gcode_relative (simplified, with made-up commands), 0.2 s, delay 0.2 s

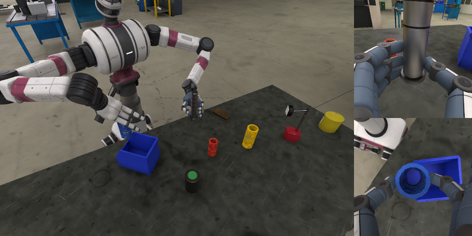R 476 -252 244, -20 43 -88, 91 42 0, 42, tips 0 -31 144, 23 86 142, 0 29 146, -23 80 145. L 555 86 125, 77 -64 -3, -64 -77 -2, 25, tips 0 23 144, 23 -20 146, 0 -20 146, -23 -24 146. Camera 1036 -452 728, -56 49 -66, 68 73 -3

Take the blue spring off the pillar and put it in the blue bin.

T1 G91 G1 X-0.3 Y0.4 Z-0.4 A0.1 B0.1 C0.1 S27.5
T2 G91 G1 X0.0 Y0.0 Z0.0 A0.0 B0.0 C0.0 S10.4
